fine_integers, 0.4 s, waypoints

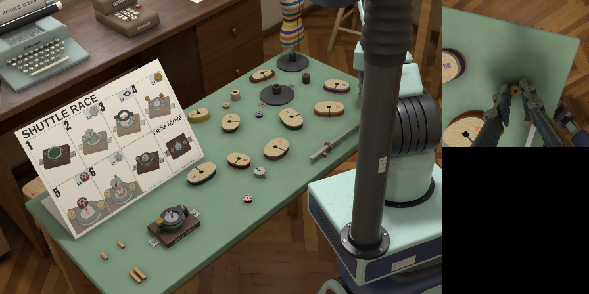R 517 -239 23, 0 0 -100, -64 -77 0, 18. Base. Camera -658 535 1042, 74 -19 -65, -33 -94 -10
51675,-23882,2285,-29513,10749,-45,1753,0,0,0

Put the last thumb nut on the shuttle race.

51262,-22680,6399,-30245,8442,-71,1172,-2,-9,0
